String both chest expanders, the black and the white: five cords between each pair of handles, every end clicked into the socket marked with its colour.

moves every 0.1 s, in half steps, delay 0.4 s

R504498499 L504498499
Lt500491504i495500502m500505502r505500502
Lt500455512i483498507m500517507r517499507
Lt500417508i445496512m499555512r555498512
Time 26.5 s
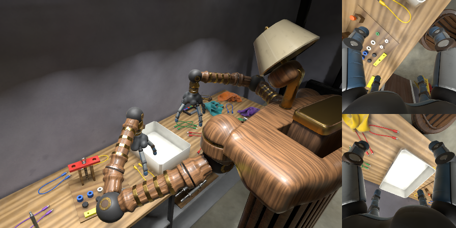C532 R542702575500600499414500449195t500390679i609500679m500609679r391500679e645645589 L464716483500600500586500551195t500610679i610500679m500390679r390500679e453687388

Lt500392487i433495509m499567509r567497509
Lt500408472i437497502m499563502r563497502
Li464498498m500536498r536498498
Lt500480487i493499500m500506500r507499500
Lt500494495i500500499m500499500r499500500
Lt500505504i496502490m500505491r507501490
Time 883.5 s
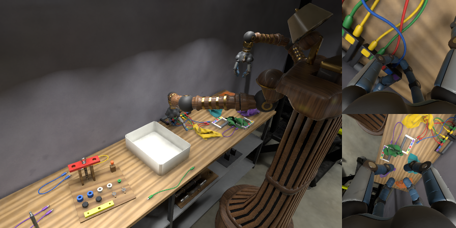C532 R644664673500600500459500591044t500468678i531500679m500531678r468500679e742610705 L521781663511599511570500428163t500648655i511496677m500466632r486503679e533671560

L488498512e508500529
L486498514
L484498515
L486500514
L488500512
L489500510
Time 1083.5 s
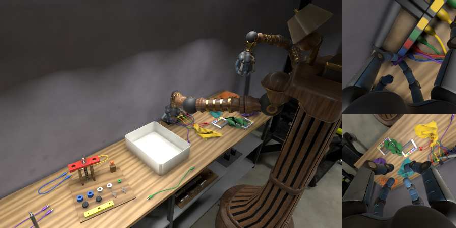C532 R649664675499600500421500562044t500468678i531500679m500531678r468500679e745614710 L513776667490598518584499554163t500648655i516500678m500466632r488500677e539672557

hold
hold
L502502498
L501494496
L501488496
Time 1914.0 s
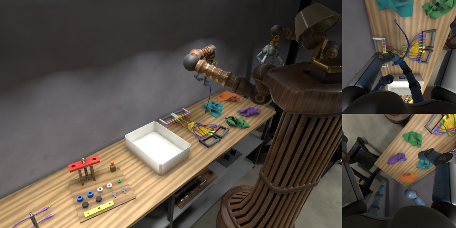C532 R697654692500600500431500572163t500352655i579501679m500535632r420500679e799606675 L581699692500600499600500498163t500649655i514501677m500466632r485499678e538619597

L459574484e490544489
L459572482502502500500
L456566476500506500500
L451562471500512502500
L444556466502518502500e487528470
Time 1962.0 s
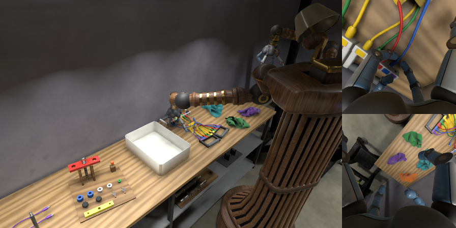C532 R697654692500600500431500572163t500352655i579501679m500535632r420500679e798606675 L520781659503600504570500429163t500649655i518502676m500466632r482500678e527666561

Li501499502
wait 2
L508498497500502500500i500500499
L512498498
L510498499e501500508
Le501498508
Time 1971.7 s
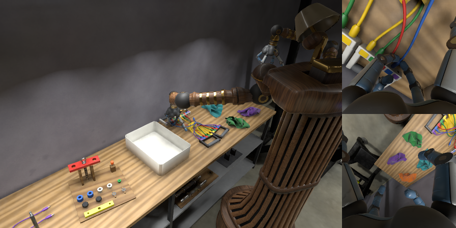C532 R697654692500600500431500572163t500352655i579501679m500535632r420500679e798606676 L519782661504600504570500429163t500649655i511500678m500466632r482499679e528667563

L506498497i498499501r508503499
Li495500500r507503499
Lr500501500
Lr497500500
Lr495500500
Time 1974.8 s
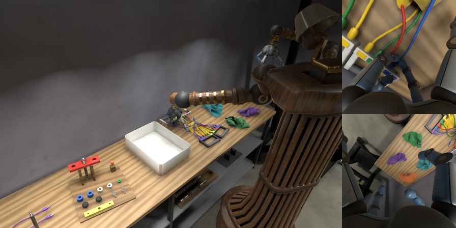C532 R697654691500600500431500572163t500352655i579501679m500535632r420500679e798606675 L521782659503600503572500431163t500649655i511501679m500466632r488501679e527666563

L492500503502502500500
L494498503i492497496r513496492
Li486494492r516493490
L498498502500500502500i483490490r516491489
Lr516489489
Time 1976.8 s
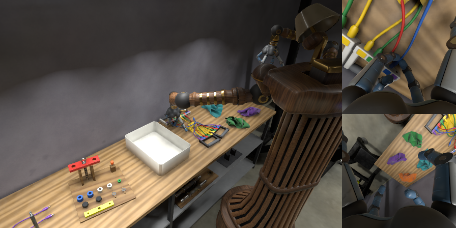C532 R697654691500600500431500572163t500352655i579501679m500535632r420500679e798606675 L519782660505600504570499429163t500649655i512503679m500466632r490502678e528667563

L488498512i484492491
L487498510i484492491r516490490
Li484492491
L491498507i483493490r516490490
hold
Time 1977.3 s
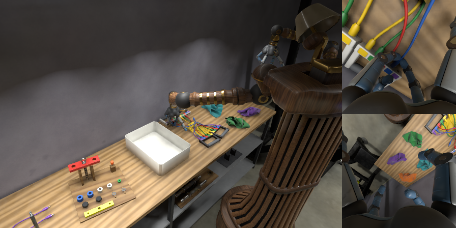C532 R697654691500600500431500572163t500352655i579501679m500535632r420500679e798606676 L518782662505600503570499429163t500649655i512506679m500466632r490505678e528668565

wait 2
L489498508i484491490
L487498508
L488498512
L488498514
L486498514i483490491
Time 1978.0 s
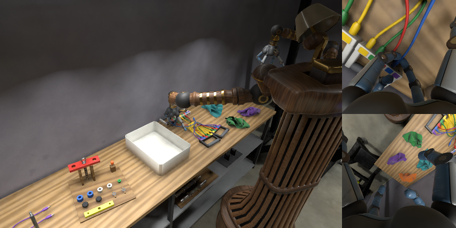C532 R698654691500600500431500572163t500352655i579501679m500535632r420500679e798606676 L518782662505600503570499429163t500649655i512508679m500466632r490507678e528668566

L484498513
hold
hold
L491498509
hold
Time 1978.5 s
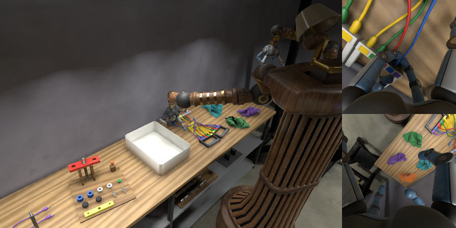C532 R698654691500600500431500572163t500352655i579501679m500535632r420500679e798606676 L517782663505600503570499429163t500649655i513513678m500466632r490509677e529668567

hold
L487498510
hold
L488496512
L488496514
L486498514
L484498513
L486498512
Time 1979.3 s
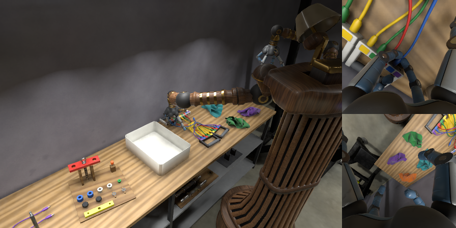C532 R698654691500600500431500572163t500352655i579501679m500535632r420500679e798606676 L517782663505600503570498429163t500649655i513514678m500466632r490509677e529669567

hold
hold
L498498502
L507496495e497492492
L513496490e497490490
L514496488e497494490
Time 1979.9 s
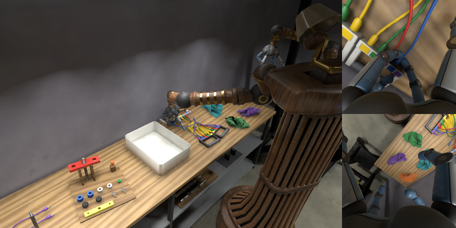C532 R698654691500600500431500572163t500352655i579501679m500535632r420500679e798606676 L516782664505600503570498429163t500649655i513516678m500466632r490510677e529669568

L511496490
hold
L504498499i483498490r517500489
hold
Li500500501r494500500
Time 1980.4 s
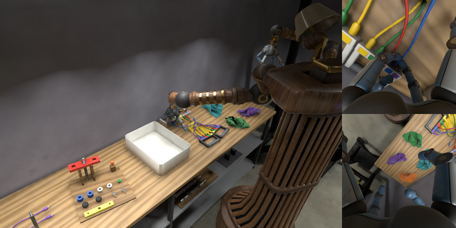C532 R697654692500600500431500572163t500352655i579501679m500535632r420500679e798606676 L518782661504600504571500429163t500649655i512505679m500466632r489499678e528667565

Lr492500501
Lr492500501
L502498498i500500499r492500500
Lr496500499
Lr499500499
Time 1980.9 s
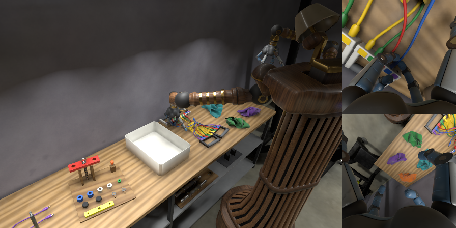C532 R697654692500600500431500572163t500352655i579501679m500535632r420500679e798606675 L519782661504600504571500429163t500649655i512503679m500466632r487497678e528667564

Li499499498r502500500
hold
Li498499499
Li497500500r501500500
Lr502500500
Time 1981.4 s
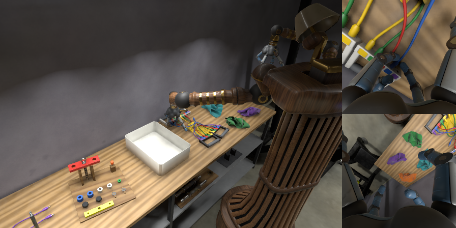C532 R697654691500600500431500572163t500352655i579501679m500535632r420500679e798606675 L519782661504600504570500429163t500649655i513503679m500466632r480497677e528667564

Li496500500r501500500
Li497500501
Li498500501
Li500501500r499500500
L505498495i503500500
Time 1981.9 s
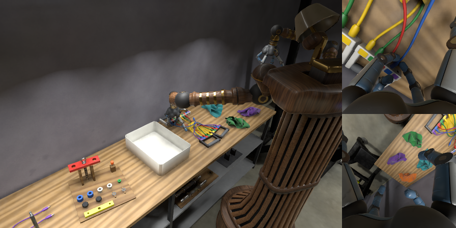C532 R697654691500600500431500572163t500352655i579501679m500535632r420500679e798606675 L519782661504600504570500429163t500649655i511502679m500466632r482497678e528667564

L507498493i508500501
L509496491i508500501
L509496491i506500500
Li500499499r501501501
L504498497i498498499r501502501
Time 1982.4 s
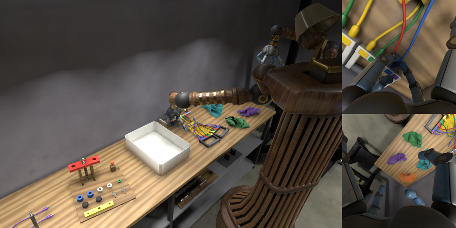C532 R697654692500600500431500572163t500352655i579501679m500535632r420500679e798606675 L520782660504600504570500429163t500649655i512503680m500466632r482497678e527667563

Lr501503501
hold
Lr500502500
Lr500503500
hold
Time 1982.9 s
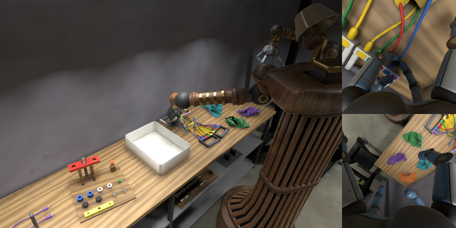C532 R697654692500600500431500572163t500352655i579501679m500535632r420500679e798606675 L521782659504600504570500429163t500649655i515501679m500466632r482498679e527666562

Lr500501500
Lr500498500
Lr500498500
L502496500r500498500
L502488500
L504478497
L505462495
L507446493
L510438488r500501500e492462489
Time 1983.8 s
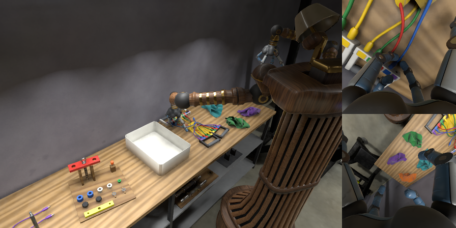C532 R697654692500600500431500572163t500352655i579501679m500535632r420500679e798606675 L521781659504600504570500429163t500649655i515501679m500466632r483500679e527666562

L514442486e493462491
L511456490
L509472495
L506486497
hold
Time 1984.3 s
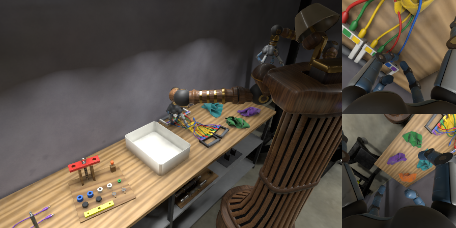C532 R697654691500600500431500572163t500352655i579501679m500535632r420500679e799606675 L522769658504600504570501429163t500649655i515501679m500466632r483500679e526660558

hold
hold
hold
hold
hold
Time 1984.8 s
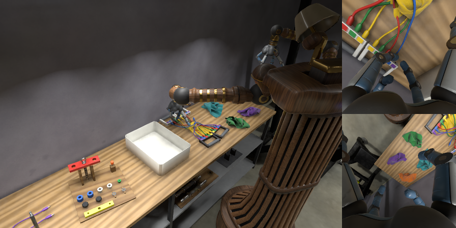C532 R697654692500600500431500572163t500352655i579501679m500535632r420500679e798606675 L523764657504600504570500429163t500649655i515501679m500466632r483500679e525655556

L511498506500506500500
L525496519498514502500
L543496534499522504500
L557496546499530504500e508496568
L564498553497534505500e513498573
L567498555497536505500e516498579
L567500555499536504500
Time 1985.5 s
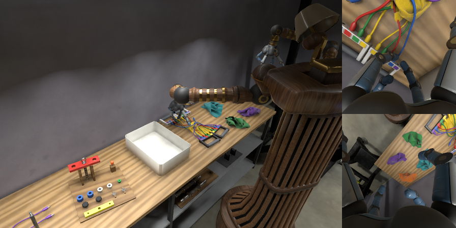C532 R697654691500600500431500572163t500352655i579501679m500535632r420500679e798606675 L527764660504600503565500424163t500649655i515501679m500466632r483500679e525656558

L569504555498536502500
L569508557498534502500
L567514557500534502500e529512573
L564516553502532500500e531514570
L562514547500530500500e532516564
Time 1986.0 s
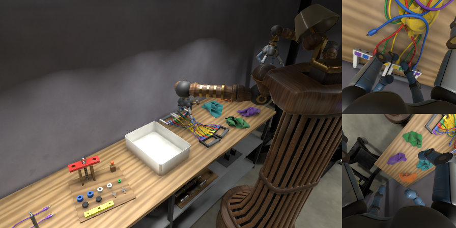C532 R697654692500600500431500572163t500352655i579501679m500535632r420500679e798607675 L544764675500600500536500407163t500649655i515501679m500466632r483500679e528655576

L546510536500522500500e525514547
L530504524502514500500
hold
L504498499
L502498498
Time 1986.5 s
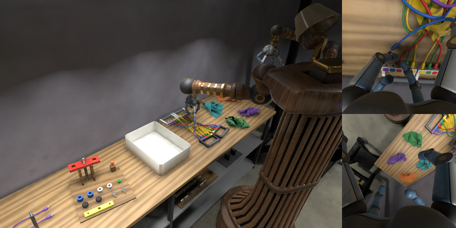C532 R697654692500600500431500572163t500352655i579501679m500535632r420500679e798606675 L561769690500600499506499400163t500649655i515501679m500466632r483500679e536658595

hold
hold
hold
hold
hold
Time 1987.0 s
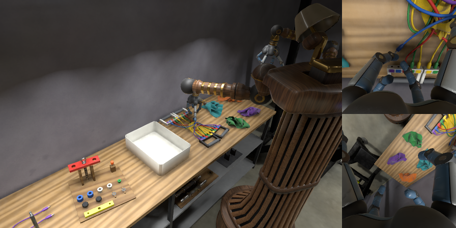C532 R697654691500600500431500572163t500352655i579501679m500535632r420500679e798606675 L564769692500600500502500400163t500649655i515501679m500466632r483500679e537659598

Li505499500r497500500
hold
hold
Li502500500
hold
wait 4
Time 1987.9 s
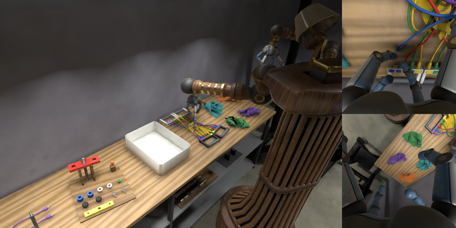C532 R697654692500600500431500572163t500352655i579501679m500535632r420500679e798606675 L564769692500600500502500400163t500649655i519500679m500466632r480500679e537659598

L505508493498500500500
L508520487494496501500
L511530480490494501500
L511536478490494499500
L510538482492494499500
L506534489e515522518
L503522493498498500500
L501512496
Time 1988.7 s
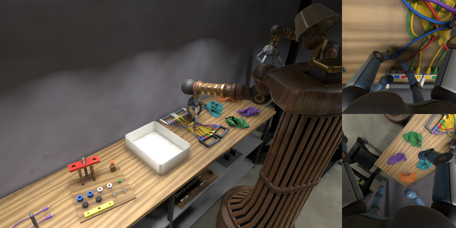C532 R697654692500600500431500572163t500352655i579501679m500535632r420500679e798606675 L565775689500600495505495400163t500649655i519500679m500466632r480500679e539662600

hold
L502500498
Li502501501r500499501
Li502501502
Li503501502r500499502
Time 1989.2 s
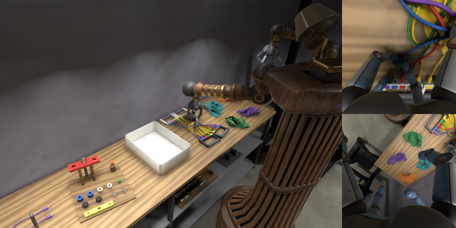C532 R697654692500600500431500572163t500352655i579501679m500535632r420500679e798606675 L566782687501600491508491401163t500649655i519500678m500466632r480500678e541666601

Li503501502r499498502
Li504501502
hold
hold
Li486500493r516500492
Lr516500491
hold
Lr510500494
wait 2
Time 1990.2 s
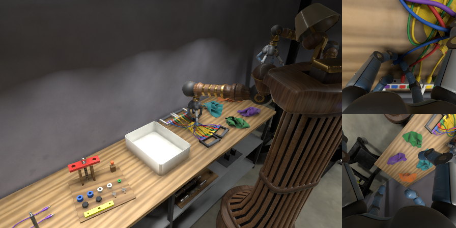C532 R697654692500600500431500572163t500352655i579501679m500535632r420500679e798606675 L566782687501600491508491401163t500649655i516500678m500466632r487500678e541666601

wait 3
L502490498
L502482498
L500480500
L500480500
hold
L502494498
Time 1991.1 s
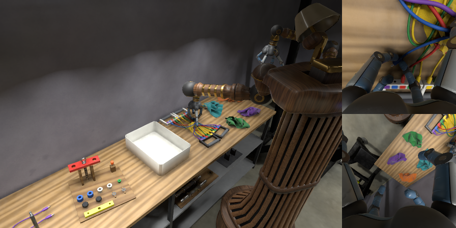C532 R697654692500600500431500572163t500352655i579501679m500535632r420500679e798606675 L566781687501600491508491401163t500649655i516500678m500466632r487500677e540665601

hold
hold
hold
hold
hold
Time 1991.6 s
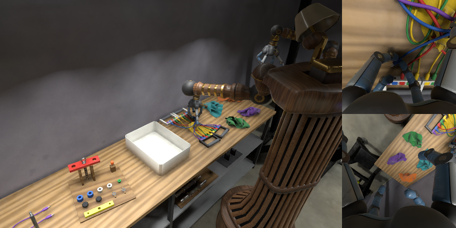C532 R697654692500600500431500572163t500352655i579501679m500535632r420500679e798606675 L566778687501600491508491401163t500649655i516500678m500466632r487500677e540664601

L502484500
L500472502500502502500
L489472520501508508500e510480525
L478480540502516512500e520480541
L471488553500520516500e533488556
L470496557501522518500e536494555
L470500555503522520500e536498551
L469500551503522518500e535502547
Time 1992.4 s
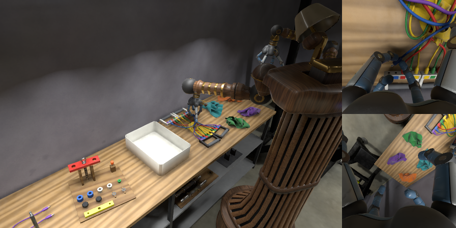C532 R697654691500600500431500572163t500352655i579501679m500535632r420500679e798606675 L564773690497600492504492400163t500649655i516500678m500466632r487500677e540661602

L481504533504514512500
L492510513503506508500
L498508502
hold
L500498498
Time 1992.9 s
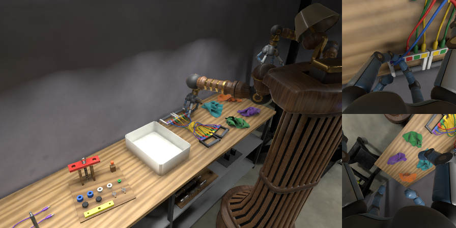C532 R697654692500600500431500572163t500352655i579501679m500535632r420500679e798606675 L555773705481598495485492402163t500649655i516500678m500466632r487500677e548658615

hold
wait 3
L504500497502506500500
L504502497502510502500
L504504497
L502504498501502504500
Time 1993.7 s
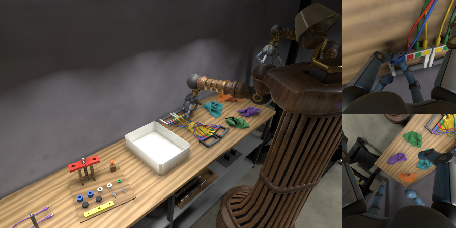C532 R697654692500600500431500572163t500352655i579501679m500535632r420500679e799606675 L554775706478598496483493402163t500649655i516500678m500466632r487500677e549659616

L502504498
L502506498501500504500
L502508498501500506500
L502510498501500506500
L502510498
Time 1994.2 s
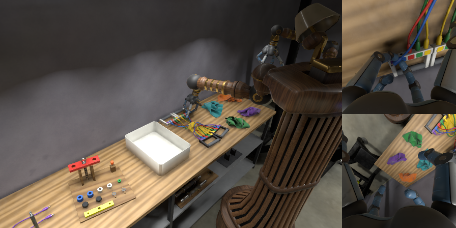C532 R697654691500600500431500572163t500352655i579501679m500535632r420500679e799606675 L554776706477597499479493403163t500649655i516500678m500466632r487500677e549660616

L501512496500500502500
hold
Li492499496
hold
hold
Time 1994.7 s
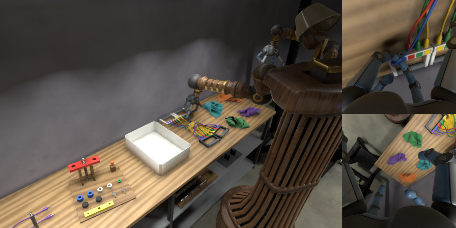C532 R698654691500600500431500572163t500352655i579501679m500535632r420500679e798606675 L554776706473596499479493402163t500649655i515501677m500466632r487500677e550660617

L502502498
L502496498
L501492496
L501488496
L502488498
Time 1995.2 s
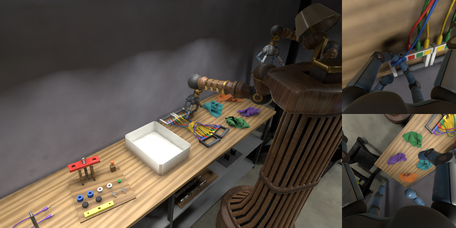C532 R698654692500600500431500572163t500352655i579501679m500535632r420500679e798606675 L554777706472596500479493402163t500649655i515501677m500466632r486500677e550660617

Le508496511
hold
hold
hold
hold
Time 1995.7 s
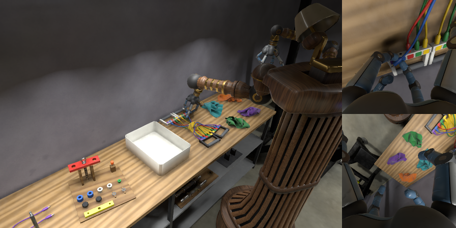C532 R697654692500600500431500572163t500352655i579501679m500535632r420500679e798606675 L554775706472596499479493402163t500649655i516500678m500466632r486500677e549659617

hold
Li484500490r516500490
hold
hold
hold
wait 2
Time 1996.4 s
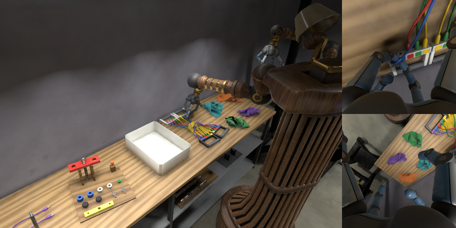C532 R697654692500600500431500572163t500352655i579501679m500535632r420500679e799606675 L554775706472596499479493402163t500649655i516500677m500466632r487500677e549658617

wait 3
L503498495502492500500
L505498491502480498500
L506496487501472496500
L508496485501466496500
L510496484501464496500
L510498482501464496500e505510503
L510498482501464496500e505508503
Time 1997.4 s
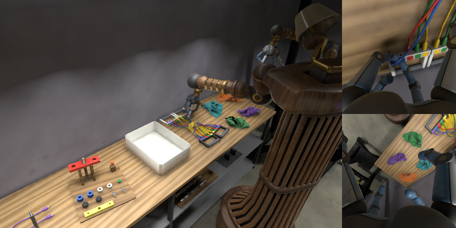C532 R698654692500600500431500572163t500352655i579501679m500535632r420500679e799606675 L555775705474596497489494401163t500649655i516500677m500466632r487500677e549658617

L510496484501464496500e505510503
L510496484501464494500
L508496483501464494500
L508496483501464496500
L508496485501464496500
